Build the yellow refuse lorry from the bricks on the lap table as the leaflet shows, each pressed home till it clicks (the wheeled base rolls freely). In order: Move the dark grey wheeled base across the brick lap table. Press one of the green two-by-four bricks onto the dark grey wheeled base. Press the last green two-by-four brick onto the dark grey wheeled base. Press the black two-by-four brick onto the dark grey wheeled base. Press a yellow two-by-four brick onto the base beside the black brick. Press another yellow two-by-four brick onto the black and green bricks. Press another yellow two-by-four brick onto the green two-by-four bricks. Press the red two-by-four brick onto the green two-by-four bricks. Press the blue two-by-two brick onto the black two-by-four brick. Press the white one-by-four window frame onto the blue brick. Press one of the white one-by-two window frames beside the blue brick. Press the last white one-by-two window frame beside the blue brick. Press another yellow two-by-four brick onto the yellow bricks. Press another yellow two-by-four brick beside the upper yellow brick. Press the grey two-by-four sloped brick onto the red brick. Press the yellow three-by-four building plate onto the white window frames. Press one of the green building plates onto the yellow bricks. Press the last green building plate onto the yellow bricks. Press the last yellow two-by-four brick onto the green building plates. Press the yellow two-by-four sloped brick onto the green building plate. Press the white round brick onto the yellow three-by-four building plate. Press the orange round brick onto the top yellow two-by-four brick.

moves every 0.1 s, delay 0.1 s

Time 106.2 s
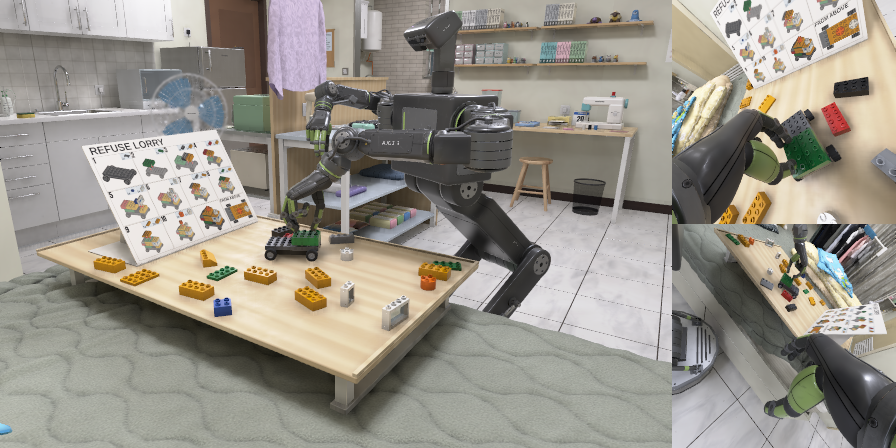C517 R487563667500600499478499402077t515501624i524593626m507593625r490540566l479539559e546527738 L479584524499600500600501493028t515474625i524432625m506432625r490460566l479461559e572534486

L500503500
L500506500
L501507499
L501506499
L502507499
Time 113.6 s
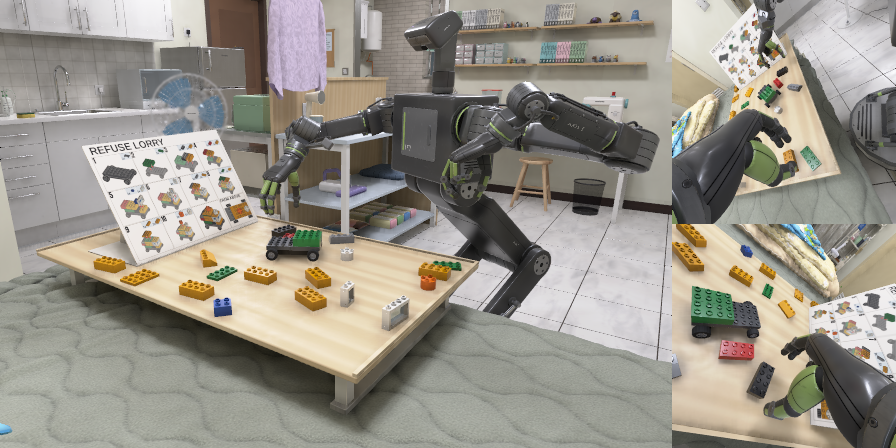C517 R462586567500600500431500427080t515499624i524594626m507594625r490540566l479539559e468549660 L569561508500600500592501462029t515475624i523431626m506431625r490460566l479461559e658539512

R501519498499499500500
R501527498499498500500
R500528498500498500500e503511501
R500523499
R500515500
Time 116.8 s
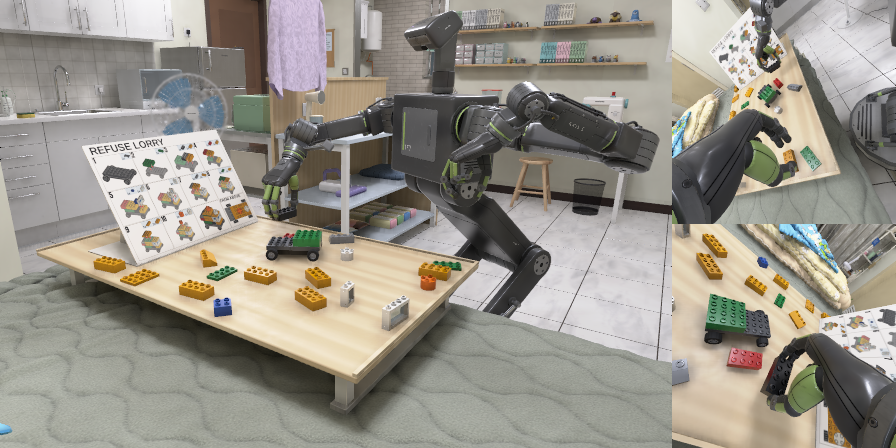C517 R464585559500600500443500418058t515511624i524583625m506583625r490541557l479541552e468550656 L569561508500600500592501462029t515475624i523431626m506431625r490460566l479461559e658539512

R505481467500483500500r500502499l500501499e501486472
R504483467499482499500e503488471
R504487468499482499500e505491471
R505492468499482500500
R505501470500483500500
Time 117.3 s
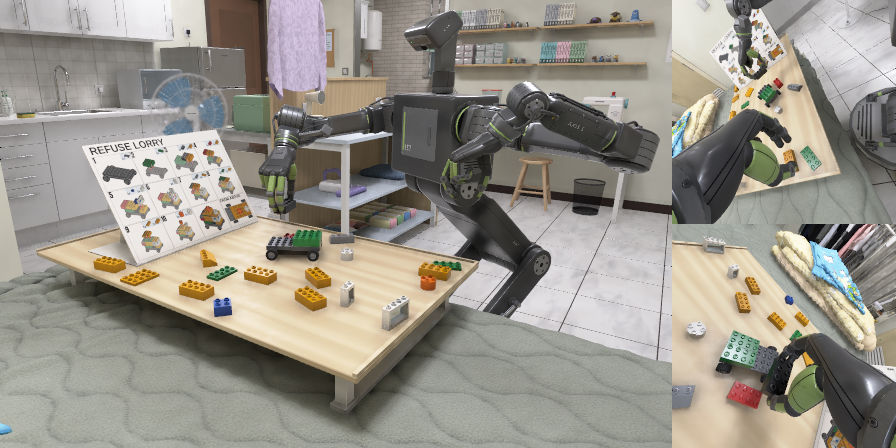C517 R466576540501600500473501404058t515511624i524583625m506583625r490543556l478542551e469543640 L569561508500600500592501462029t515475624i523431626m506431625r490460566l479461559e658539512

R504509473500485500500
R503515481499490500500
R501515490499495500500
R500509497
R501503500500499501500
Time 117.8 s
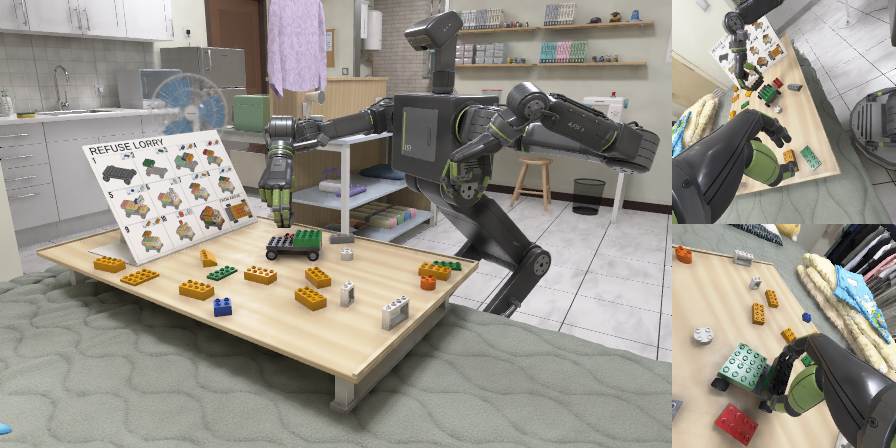C517 R467582529502600501492501400058t515511624i524583625m506583625r490543556l478542551e474545628 L569561508500600500592501462029t515475624i523431626m506431625r490460566l479461559e658539512

hold
L500499501
hold
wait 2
R500508500499499500500
R501516498499498501500
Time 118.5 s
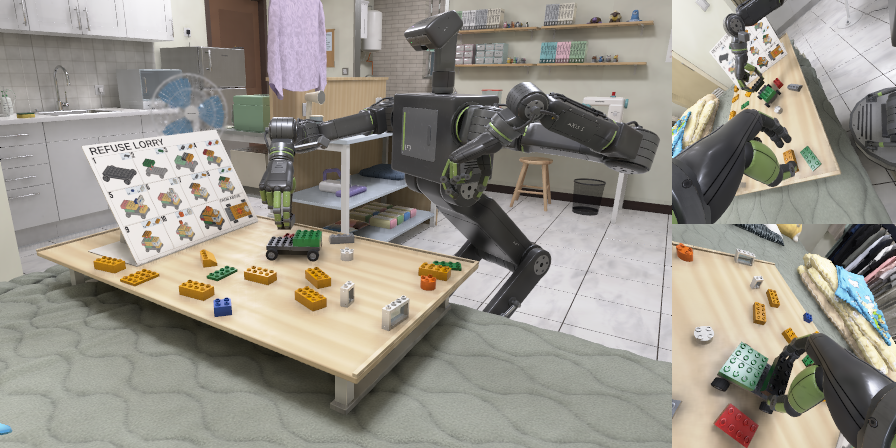C517 R468583529501600501493501400058t515511624i524583625m506583625r490543556l478542551e474545627 L569561508500600500592501462029t515475624i523431626m506431625r490460566l479461559e657539512

R501519499499498501500
R500515500
R500508501500500500500
hold
hold
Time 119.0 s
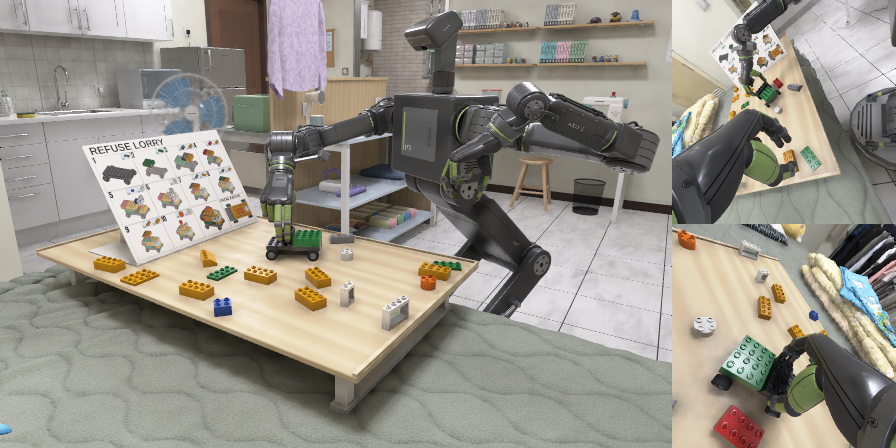C517 R468591528500600500495500400058t515511624i524583625m506583625r490543556l478542551e475550627 L569561508500600500592501462029t515475624i523431626m506431625r490460566l479461559e657539512

R500499501
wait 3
R501500501500500501500
R503500500500500502500
R502500501500500502500
R501500501
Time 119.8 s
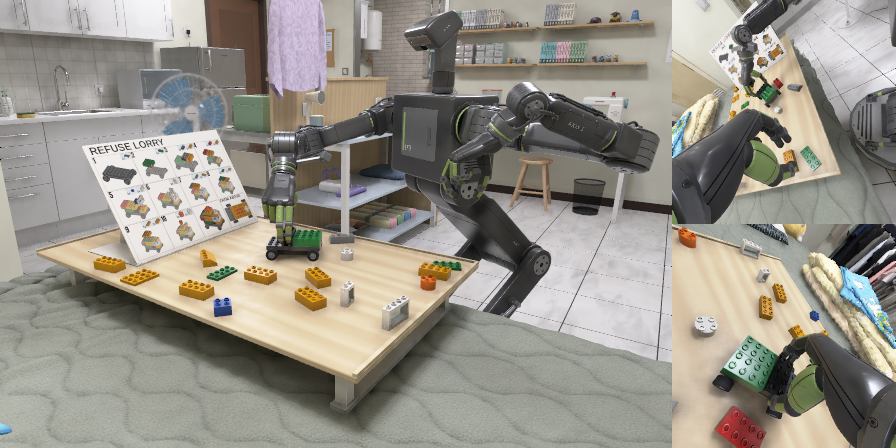C517 R469591528498600500495500400058t515511624i524583625m506583625r490543556l478542551e475550627 L569561508500600500592501462029t515475624i523431626m506431625r490460566l479461559e657539512

R500501501
R500502501
R500503501
R500503502
R499505502
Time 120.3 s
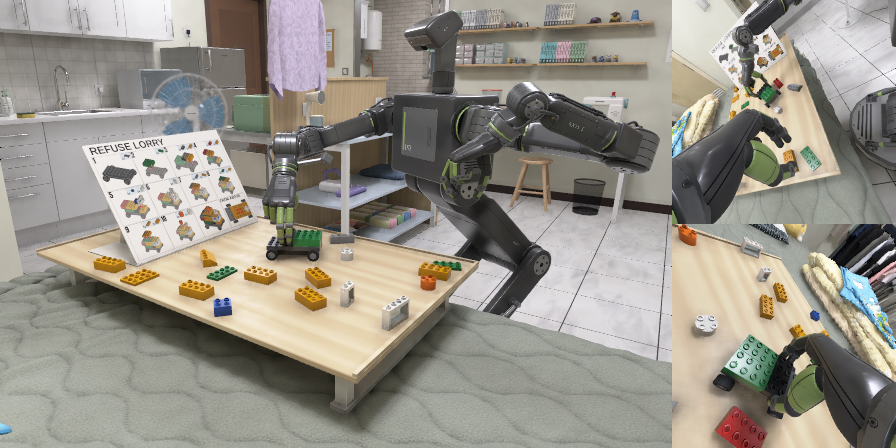C517 R469592528498600500495500400058t515511624i524583625m506583625r490543556l478542551e475550627 L569561508500600500592501462029t515475624i523431626m506431625r490460566l479461559e657539512

R499507503
R499507503
hold
hold
hold
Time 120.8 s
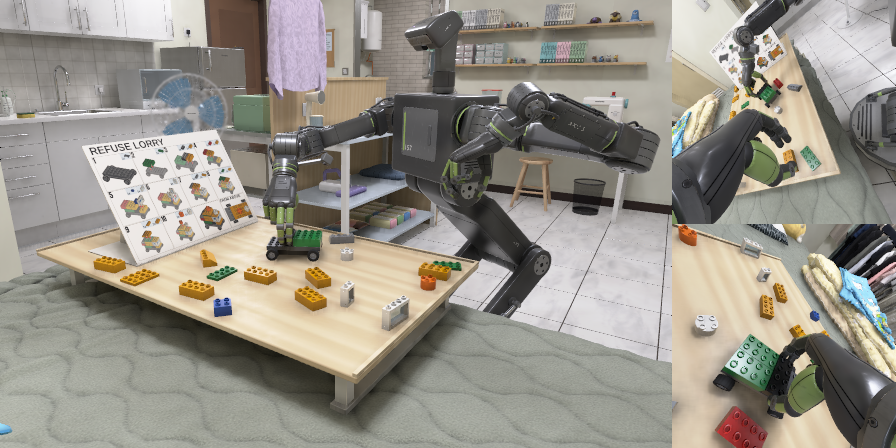C517 R469592528497600499496499400058t515511624i524583625m506583625r490543556l478542551e475551627 L569561508499600500592501462029t515475624i523431626m506431625r490460566l479461559e658539512

hold
R499503502500500500500t500517499i499491500m500491499
R499499502t500499500i500499500m500499500
R499498502t500498500i500502500m500502500
Rt500496500i500504500m500504500
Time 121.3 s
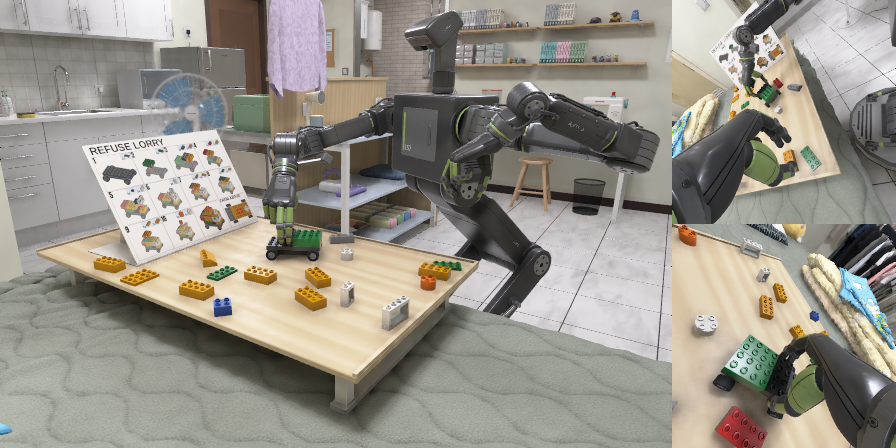C517 R469592528497600499495499400061t515509624i523584625m506584625r490543556l478542551e475551628 L569561508500600500592501462029t515475624i523431626m506431625r490460566l479461559e658539512

Rt500492500i500508500m500508500r500499502l500499501
Rt500493500i500507500r500497503l500500503
Rt500497500i500501500m500502500r500499505l500499503
R501498501t500501500r500499503l501498506
R501492501m500498500r500501505
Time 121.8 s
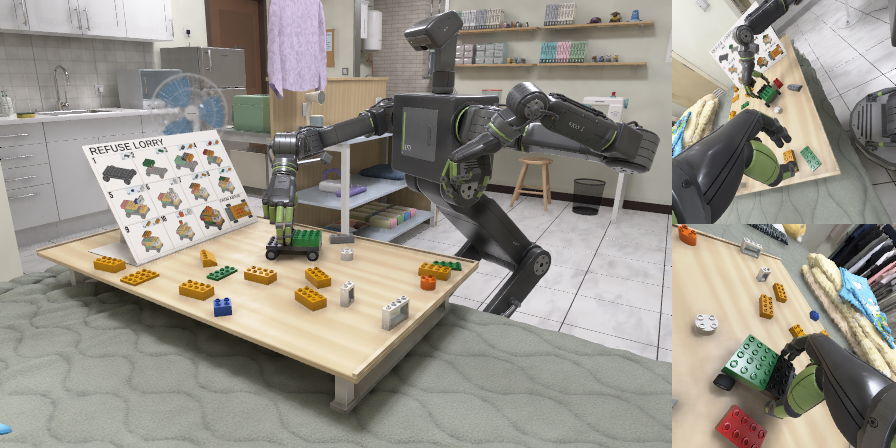C517 R468592528497600499495499400075t515502624i524591625m506591626r490541560l478541554e475551628 L569561508500600500592501462029t515475624i523431626m506431625r490460566l479461559e657539512

R500485501t500506500i500495500m500494500r500499506l501499505
R500484500t500513500i500488500m500488500
R501487500500501499500t500512500i500488500m500488500e499491498
R501492501t500511500i500488500m500488500e499493497
R500497501501501499500t500510500i500489500m500489500e501498498
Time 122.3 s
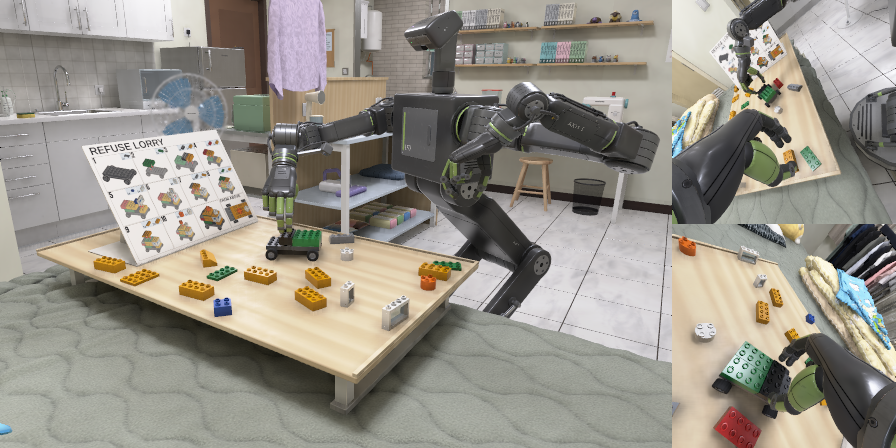C517 R469585528498600499495499400049t515514624i523578626m506578626r490540566l479539560e474547627 L569561508500600500592501462029t515475624i523431626m506431625r490460566l479461559e657539512

Rt500509500i500495500m500494500e501499497
Rt500499500m500499500
Rt501507498i500494499m500494498r500500499l500500499
Rt500503500i500498500m500498500r499500500
R500499501t501511498i500495499m500495498r500500499l500500499
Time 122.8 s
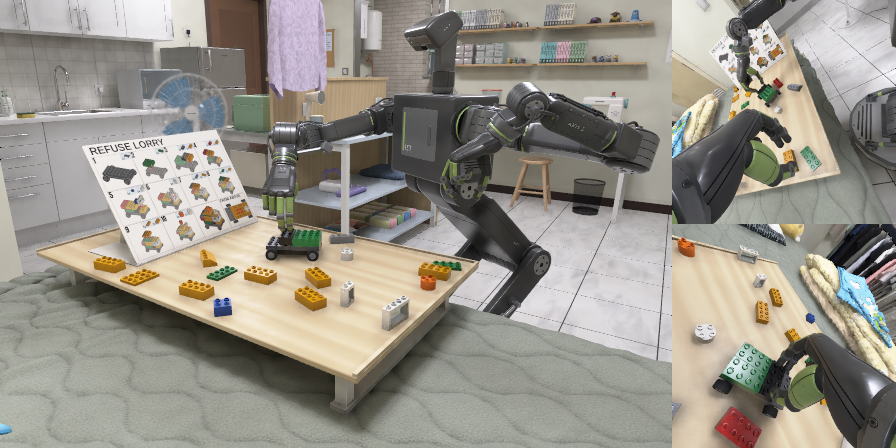C517 R469585528499600500494500400029t515524624i524568625m506568625r490540566l479539559e474547627 L569561508500600500592501462029t515475624i523431626m506431625r490460566l479461559e657539512

Rt500499501i500501501m500502501r500500501l500500501
Rl500500501
Ri500502500
hold
hold
R500502501
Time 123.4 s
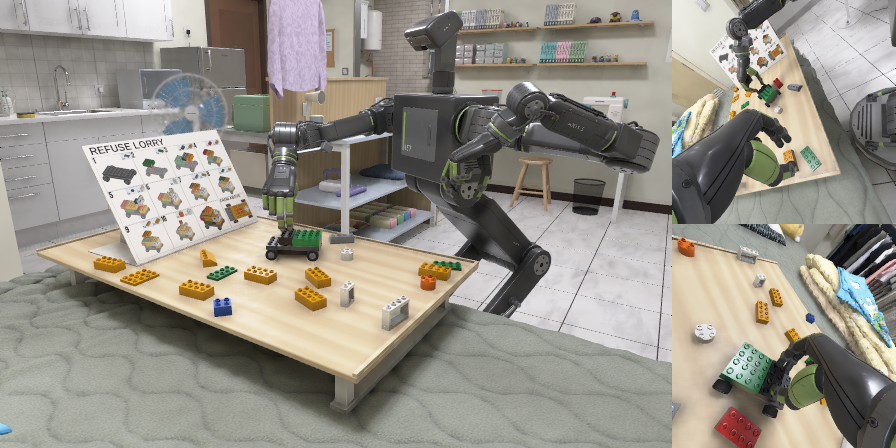C517 R469585528499600500494500400029t515525624i524568625m506569626r490540567l478539560e474547627 L569561508500600500592501462029t515475624i523431626m506431625r490460566l479461559e657539512

R500505501
R500506501
R500506502
R500507502
R500509503
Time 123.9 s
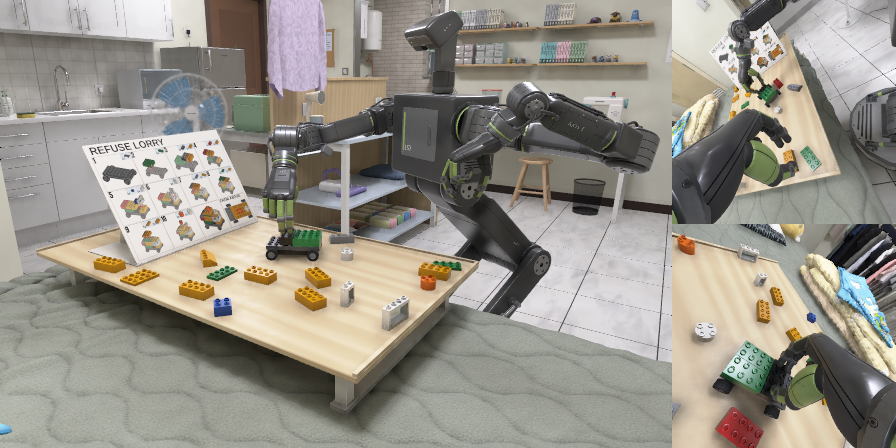C517 R469587528499600500494500400029t515525624i524569625m506569625r490540567l478539560e474548627 L569561508499600500592501462029t515475624i523431626m506431625r490460566l479461559e657539512

R500512503
R499514504
R498515504
R498516504i500500501
R498517504
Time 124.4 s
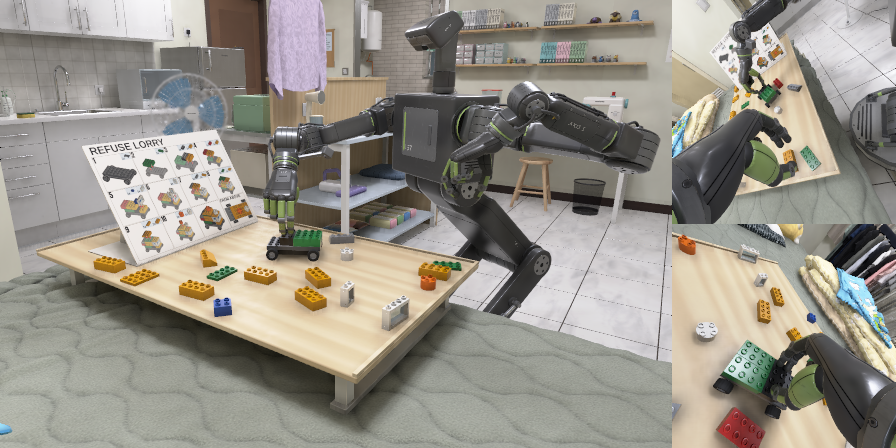C517 R469588528498600499494499400029t515525624i524569625m506569625r490540567l478539560e474549628 L569561508499600500592501462029t515475624i523431626m506431625r490460566l479461559e657539512

R498518504m500499500
Rt499499501
hold
hold
hold
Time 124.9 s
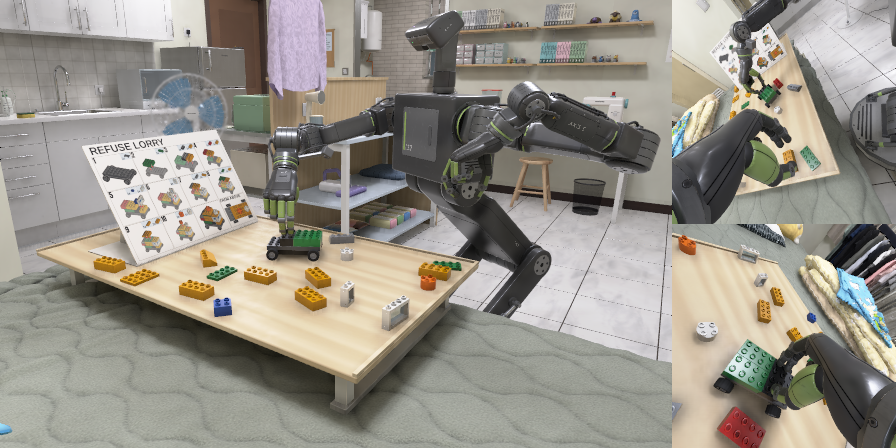C517 R469588528499600499494499400028t515526624i524570626m506569625r490540567l478539560e474549628 L569561508499600500592501462029t515475624i523431626m506431625r490460566l479461559e657539512

Rt499498501
hold
Rt500497501i501498499
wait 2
Rt499496501i500499500
Rt499495501
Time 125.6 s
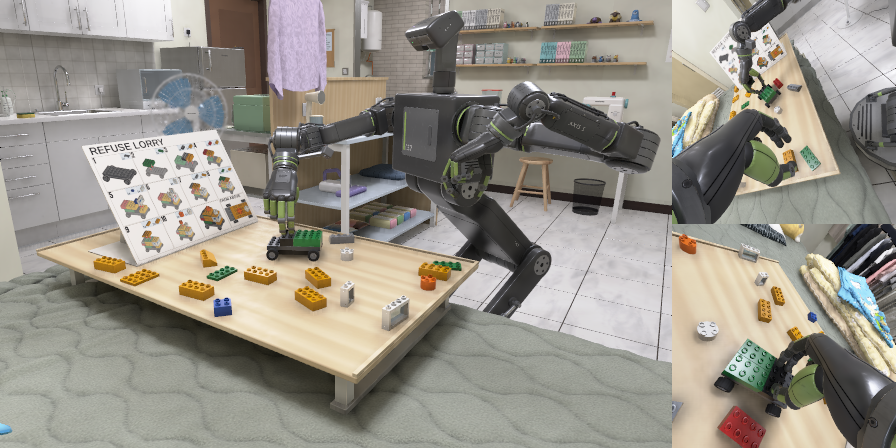C517 R469588529499600500494500400027t515527624i524568625m506569625r490540567l478539560e475549627 L569561508499600500592501462029t515475624i523431626m506431625r490460566l479461559e657539512

R498517503t499494501i499500500m500501500
R498511503i499501500
R498505503499500500500t500494501
R498501502i500502501
R499498502t501493502
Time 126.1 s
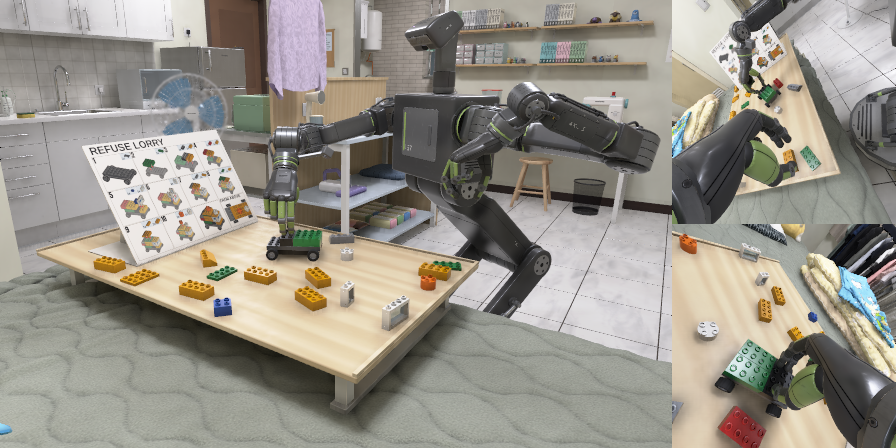C517 R470588528499600500494500400027t514526624i523568625m506569625r490540567l478539560e474549627 L569561508499600500592501462029t515475624i523431626m506431625r490460566l479461559e657539512

R500494502t500493501
R500490503t500501500
R501487513t500504499
R503487525
R504487539499502500500e487497536
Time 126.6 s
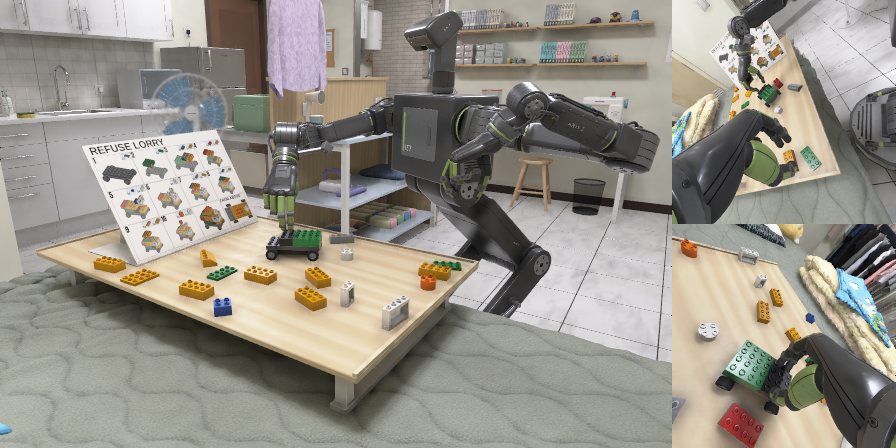C517 R469585531499600499494499400033t515522625i523570626m506570625r490540567l478539560e473548630 L569561508500600501592501462029t515475624i523431626m506431625r490460566l479461559e657539512

R505489549t500501500e487497545
R506490553500502499500e490498548
R507491554501502499500
R507491554
R506490553501501499500
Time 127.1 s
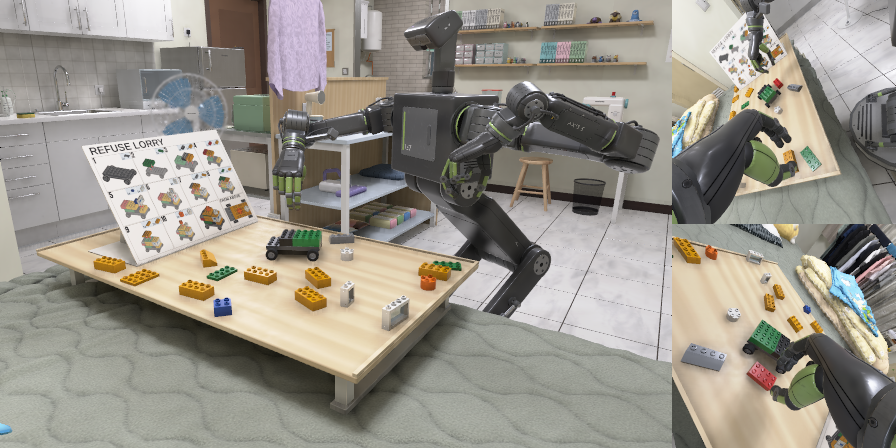C517 R473579556499600498491498400031t515524625i523570626m506570625r490540567l478539560e467547655 L569561508499600501592501462029t515475624i523431626m506431625r490460566l479461559e658538512

R506491554501502499500
R506491554
R506491554501502500500
R506491554
R506492554501501499500
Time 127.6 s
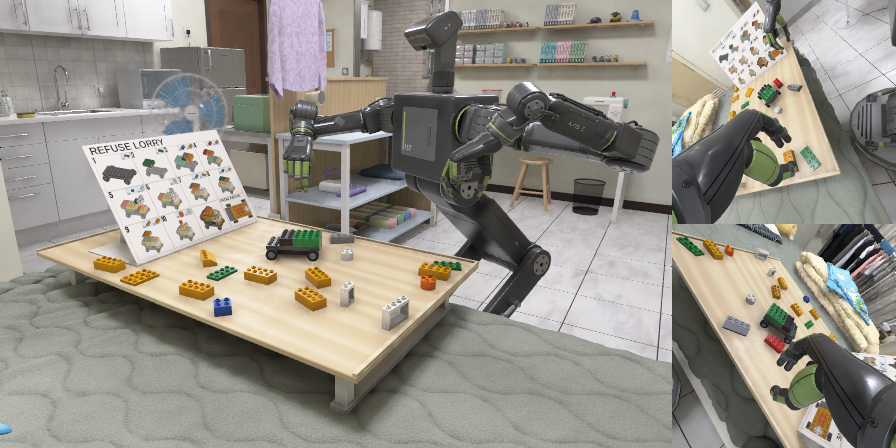C517 R476574585499600499487499401031t515524625i523570626m506570625r490540567l478539560e471545683 L569561508499600501592501462029t515475624i523431626m506431625r490460566l479461559e658539512

R506492554501502499500
R506491553
R506491553500501499500
R506491553500502499500
R505491554
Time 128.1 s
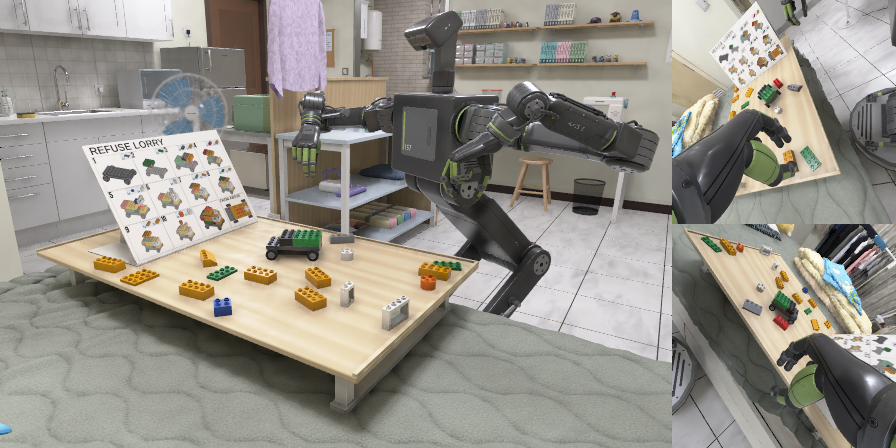C517 R481569614499600499484499401031t515524625i523570626m506570625r490540567l478539560e487538712 L569561508499600501592501462029t515475624i523431626m506431625r490460566l479461559e658539512

R505491553501501499500
R505491553501502499500e563477537
R506491553
R506491552500501499500
R505493550501501499500
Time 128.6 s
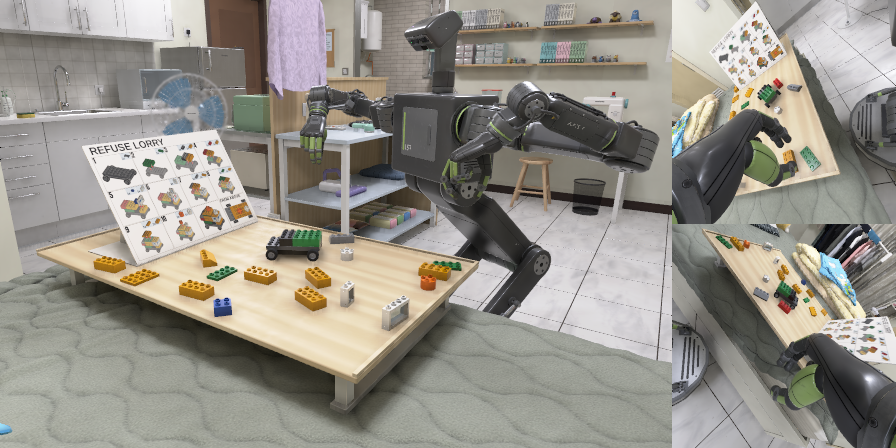C517 R484564644499600499481499402031t515524625i524570626m506570625r490540567l478539560e521526734 L569561508499600500592501462029t515475624i523431626m506431625r490460566l479461559e658539512

R504495546501502499500
R502498536
R501501524
R500502512
hold
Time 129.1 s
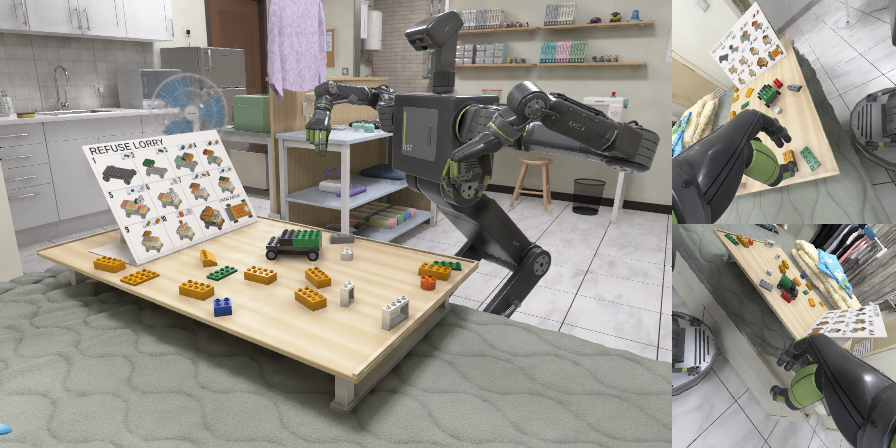C517 R487562666499600499478499402031t515524625i523570626m506570625r490540567l478539560e545522738 L569561508499600500592501462029t515475624i523431626m506431625r490460566l479461559e657539512

hold
hold
hold
hold
R498500499
hold
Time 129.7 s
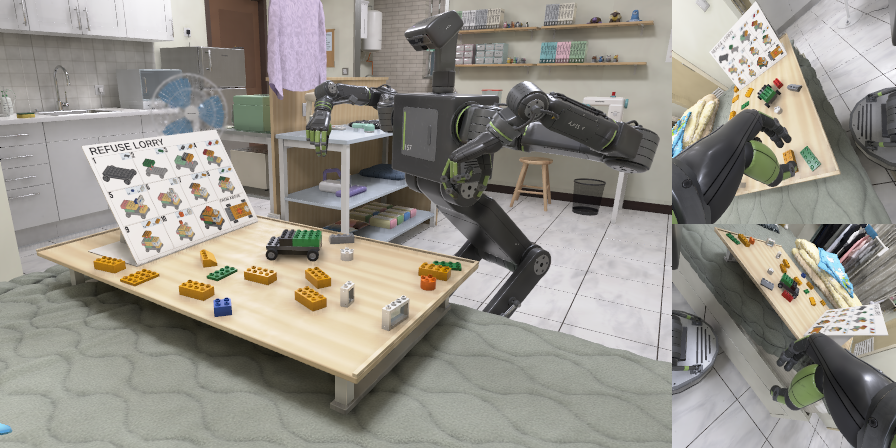C517 R487563667500600500478500402031t515524625i523570626m506570625r490540567l478539560e546522738 L569561508499600500592501462029t515475624i523431626m506431625r490460566l479461559e657539512

hold
hold
B501499497
B506495489
B512489477
B518483465
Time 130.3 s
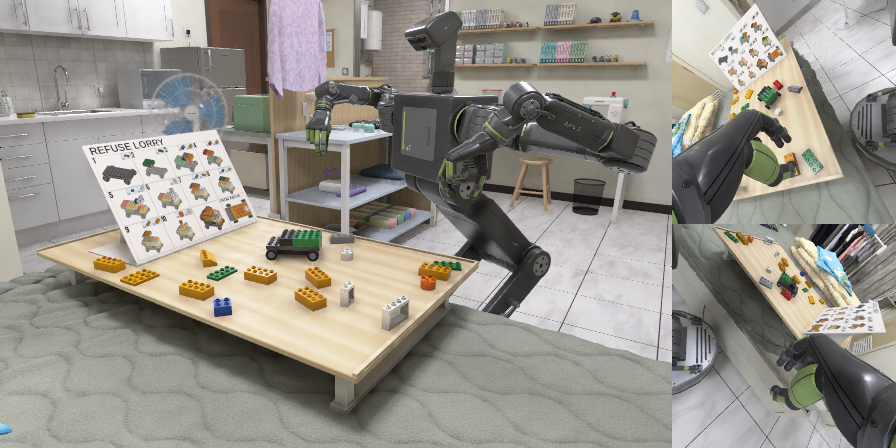C517 R487562669499600500476500403031t515524625i523570626m506570625r490540567l478539560e546522739 L565561509499600500592501460029t515475624i523431626m506431625r490460566l479461559e655539511

B524477455
B528472446
B532468438
B535465431
B536463427
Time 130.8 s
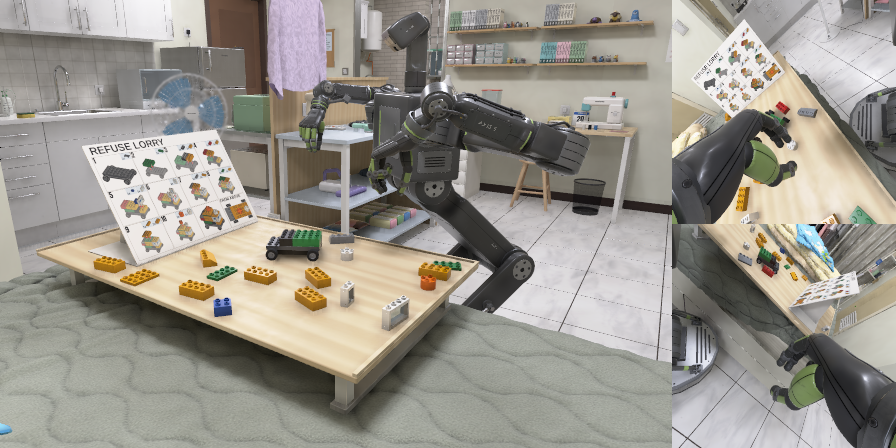C517 R479563694500600500457500410031t515524625i523570626m506570625r490540567l478539560e551522749 L524561521500600501582501442029t515475624i523431626m506431625r490460566l479461559e617538506

B537462425
B538461424
B537462425
B535464429
B533467435
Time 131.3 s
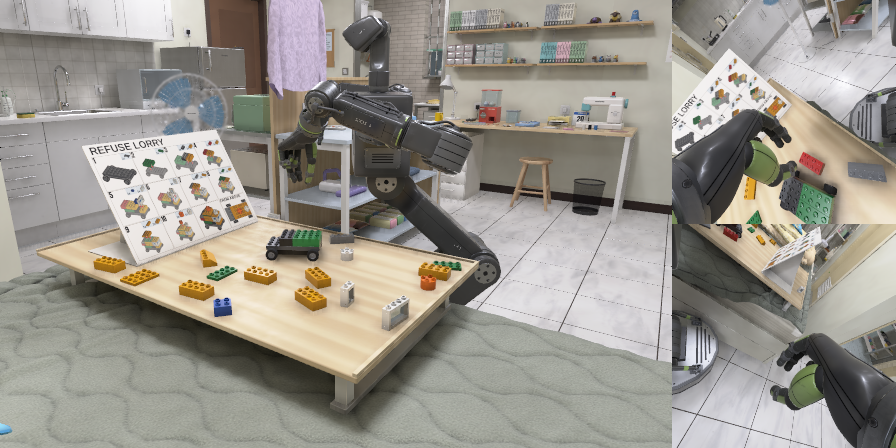C517 R478563730500600500433500425031t515524625i523570626m506570625r490540567l478539560e564522763 L472561552500600501562500421029t515475624i523431626m506431625r490460566l479461559e557539511

B530471442
B525475451
B520480460
B515486471
L500500499500500500500 B509492483
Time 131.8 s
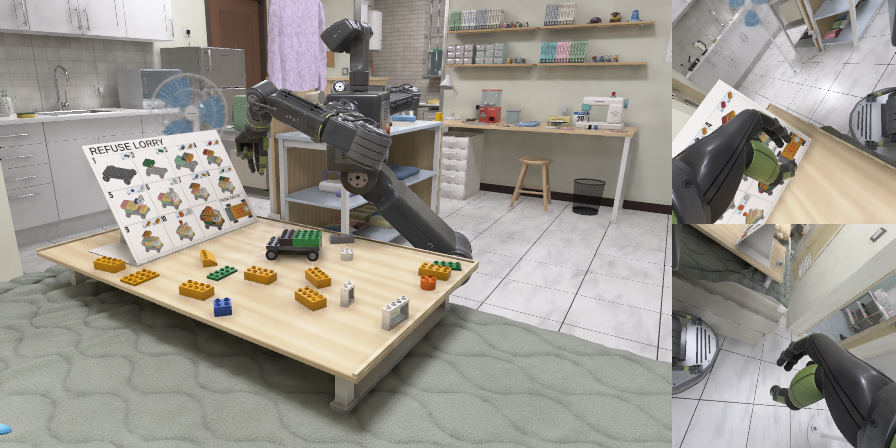C517 R484563755500600500420500440031t515524625i523570626m506570625r490540567l478539560e575522770 L443560581500600500545500411029t515475624i523431626m506431625r490460566l479461559e516539525

L500500498
R500498498500500500500
hold
hold
hold
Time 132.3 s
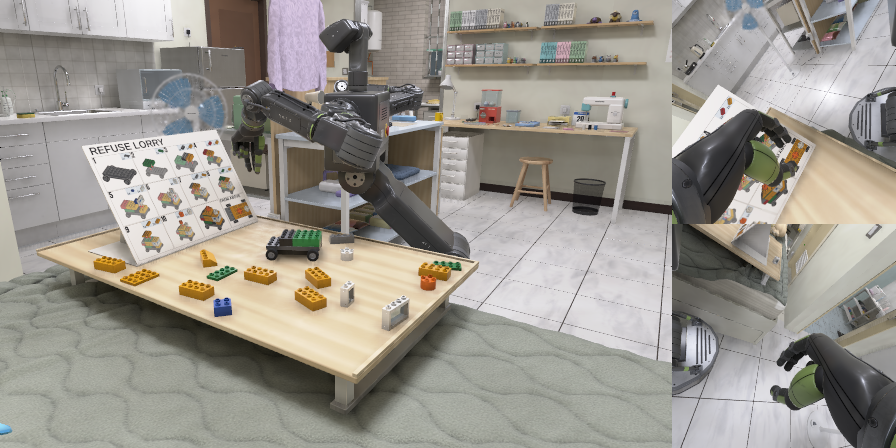C517 R485563756500600500419500441031t515524625i523570626m506570625r490540567l478539560e576522771 L442560583500600500544500410029t515475624i523431626m506431625r490460566l479461559e510539528

hold
hold
hold
L500493491500499500500
L500487480499497501500t500506500i500494500m500494500
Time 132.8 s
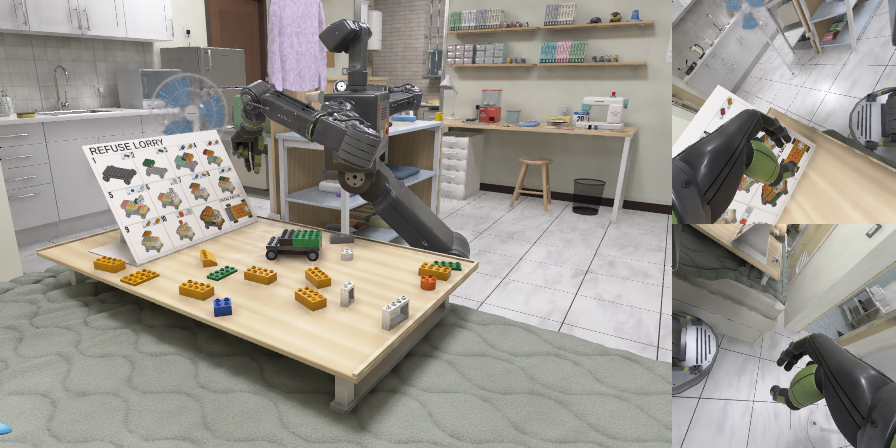C517 R485563756500600500419500441031t515524625i523570626m506570625r490540567l478539560e576522771 L441560583500600500544500410029t515475624i523431626m506431625r490460566l479461559e510538528

L500489467499495501500t500518500i500482500m500482500
L500496456499493502500t500524500i500476500m500476500
L498503451498492502500e519507506
L495508451498492502500e515507505
L492511452498492502500e509504503
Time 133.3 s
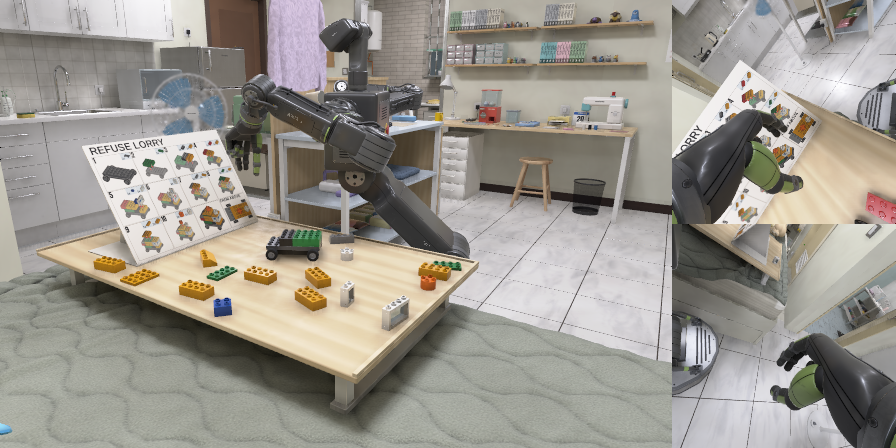C517 R485563757500600500419500441031t515524625i523570626m506570625r490540567l478539560e576522771 L441558562496600498554501416077t515499624i523407626m506407625r490460566l479461559e518541530

L490511453497491502500e506504502
L486511454497490502500
L482511455497491502500
L478512457497491502500
L474512460497490502500
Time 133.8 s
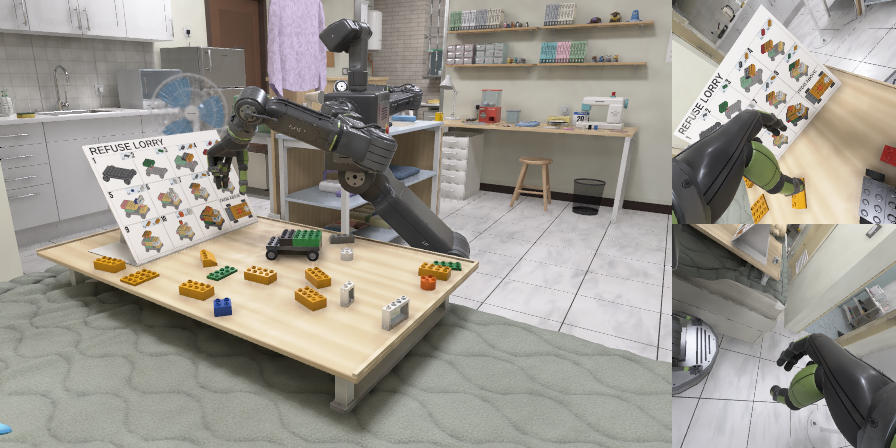C517 R485563756500600500419500441031t515524625i523570626m506570625r490540567l478539560e576522771 L433564536493600494568501427079t515500624i523406626m506406625r490460566l479461559e519541530

L470512463496490502500
L466512465496490503500e478498495
L462512469496490503500e473499495
L459511473496490502500
L457511477496490502500
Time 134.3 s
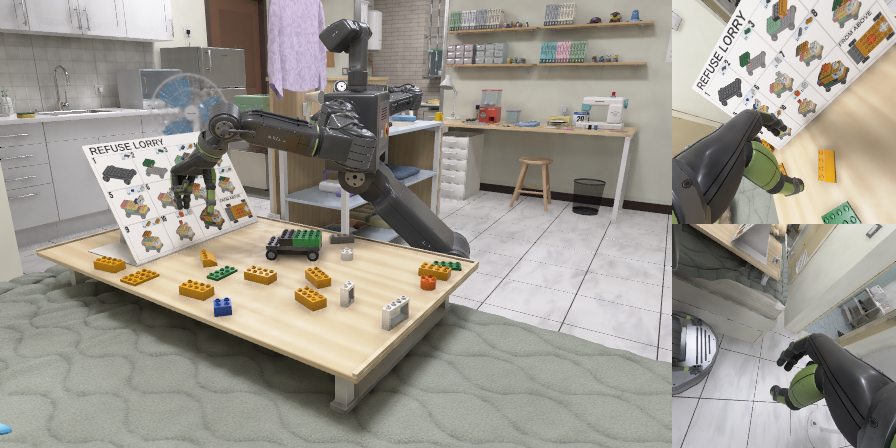C517 R485563756500600500419500441031t515524625i523570626m506570625r490540567l478539560e576522771 L415571516491599488581500441079t515500624i523406626m506406625r490460566l479461559e507539528

L455511480496491502500
L453510484496491502500
L451509487496491502500
L450510490496492502500
L450512493496492502500
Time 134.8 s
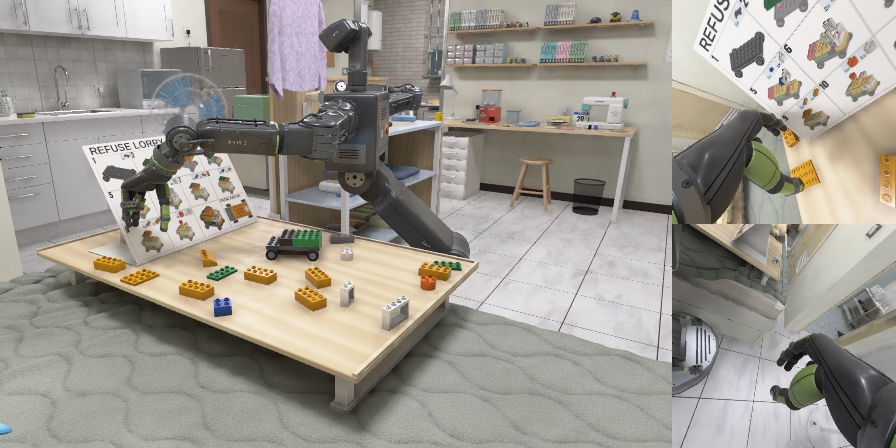C517 R485563756500600500419500441031t515524625i523570626m506570625r490540567l478539560e576522771 L391577505491598481590499456079t515500624i523406626m506406625r490460566l479461559e487534527

L454515496497493502500
L460517498498494502500
L471517500498496502500
L482515501498498501500
L492509502
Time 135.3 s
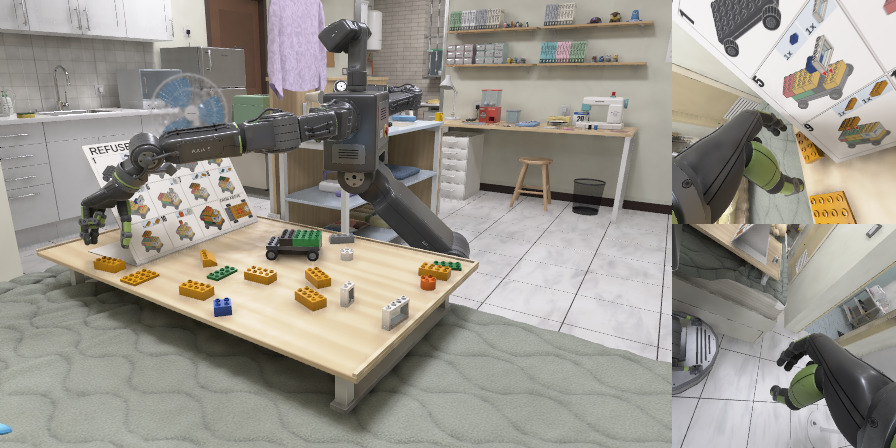C517 R485563756500600500419500441031t515524625i523570626m506570625r490540567l478539560e576522771 L371587502492597476594500466079t515500624i523406626m506406625r490460566l479461559e465532533

hold
hold
hold
L499499501
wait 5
L499499502
hold
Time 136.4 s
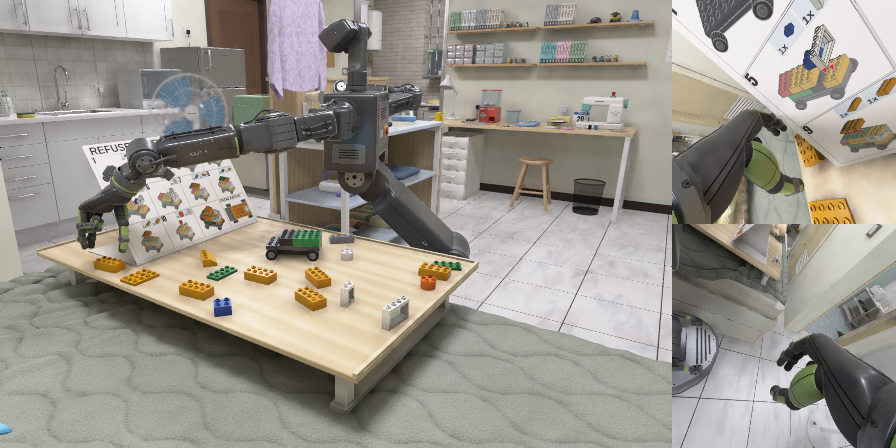C517 R485563756500600500419500441031t515524625i523570626m506570625r490540567l478539560e576522771 L370588503491597476594500466079t515500624i523406626m506406625r490460566l479461559e463532534

L499499501
hold
hold
L498506504
L497513506
L497518506
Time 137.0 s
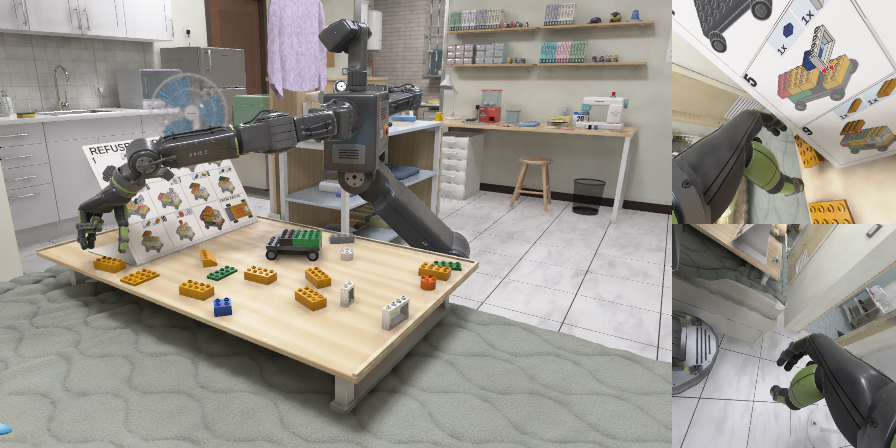C517 R485563756500600500419500441031t515524625i523570626m506570625r490540567l478539560e576522771 L369589503491597476594500466079t515500624i523406626m506406625r490460566l479461559e462532535

L497519505
L498516504
L499511502
hold
L500500500
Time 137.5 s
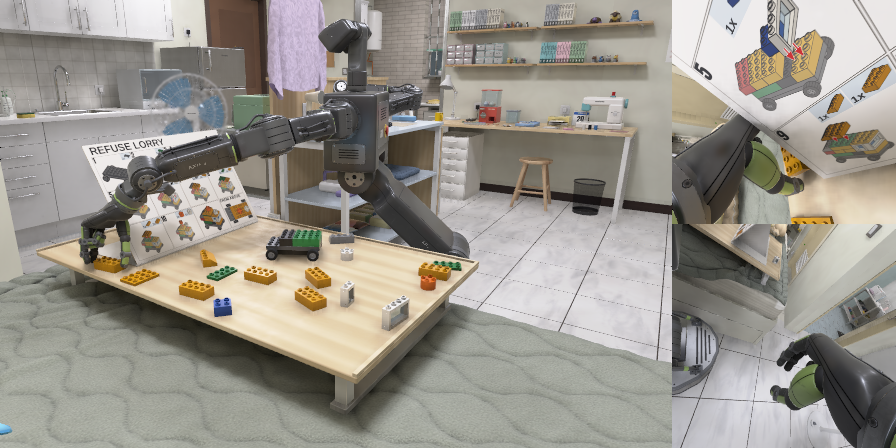C517 R485563756500600500419500441031t515524625i523570626m506570625r490540567l478539560e576522771 L368599505492597476594500466079t515500624i523406626m506406625r490460566l479461559e460534536

hold
Lt500493500i500504500m500505500
hold
Lt500494500i500504500m500505500
Lt500494500i500504500m500505500
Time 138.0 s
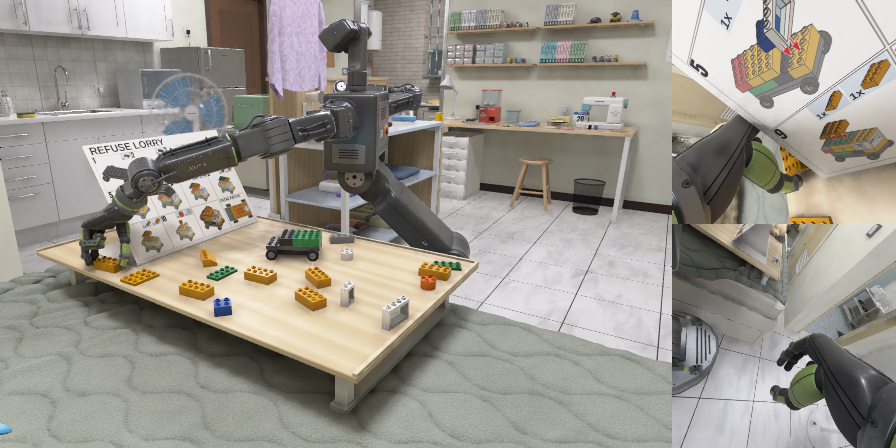C517 R485563756500600500419500441031t515524625i523570626m506570625r490540567l478539560e576522771 L368599505491597476594500466070t515495624i523410626m506410625r490460566l479461559e460535536

Lt500495500i500504500m500505500
Lt500495500i500504500m500505500
Lt500500501i500504500m501500500
Li500504500
Li500504500
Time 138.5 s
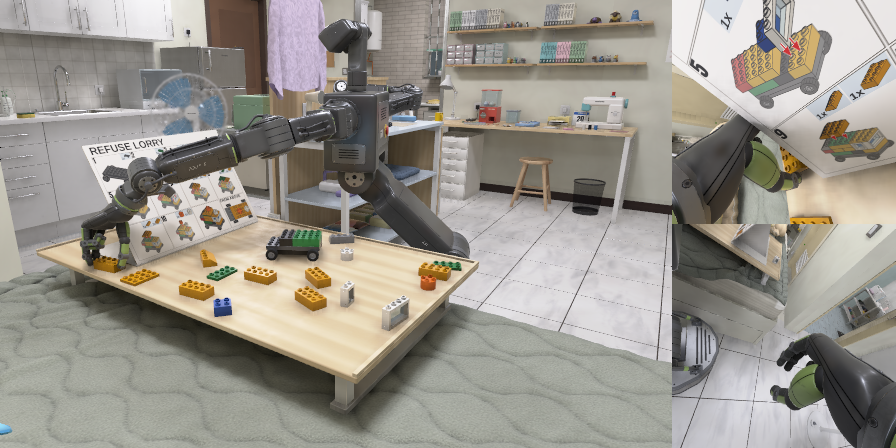C517 R485563756500600500419500441031t515524625i523570626m506570625r490540567l478539560e576522771 L368599505491597476594500466062t515491624i523415626m506414625r490460566l479461559e460535536

Lt501488499m499506499r500500499l500500499
Lt502475496i499509499m499512498r500500497l500500497
Lt503466493i499514498m499516497
Lt502469494i499516498r500500497l501500497
Lt502468493i499518498m500518496r500500497
Ll501499498
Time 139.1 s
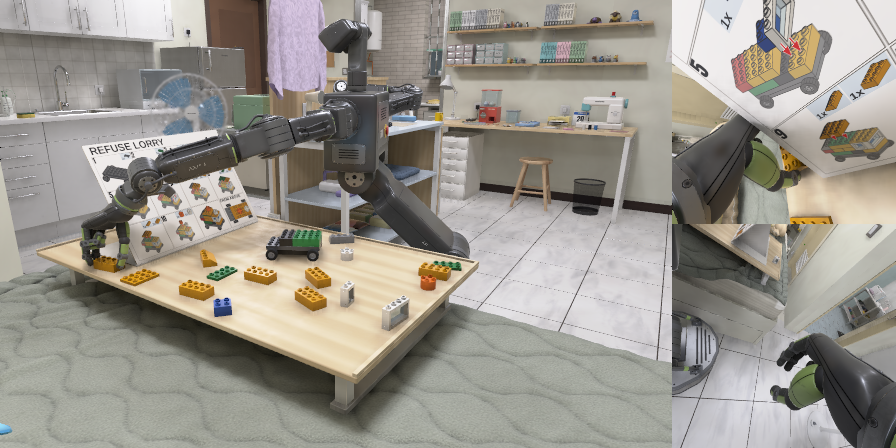C517 R485563756500600500419500441031t515524625i523570626m506570625r490540567l478539560e576522771 L368599505491597476594500466058t515488624i524416625m506415625r490460562l479461556e460535536

Lr500500497l500500498
hold
L499492501t501468493r500499497l500500498
L499480501
L499466501
L500455501m500518497r499499498l500499499
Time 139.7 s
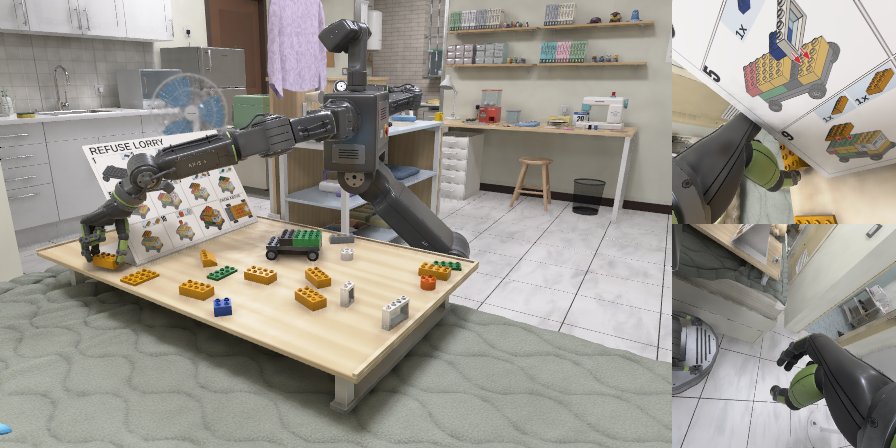C517 R485563756500600500419500441031t515524625i523570626m506570625r490540567l478539560e576522771 L368595505491597476594500466058t515488624i524416625m506415625r491459558l479460553e461534535

L499448502
L499447501
L499448501r500499499l500499499e496487503
L499451501e493486504
L499459501e493487505
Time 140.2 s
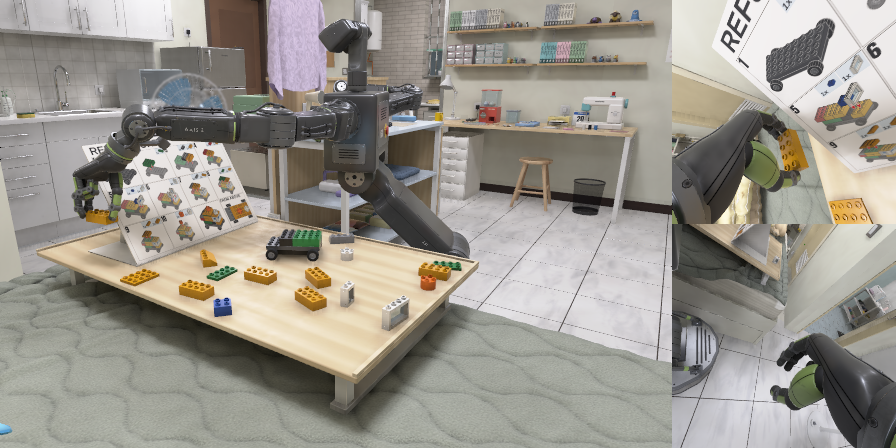C517 R485563756500600500419500441031t515524625i523570626m506570625r490540567l478539560e576522771 L368568505491597476594500466058t514488624i524416625m506415625r490458556l478459551e462528535

L499470501
L499481501
L499492501
hold
hold
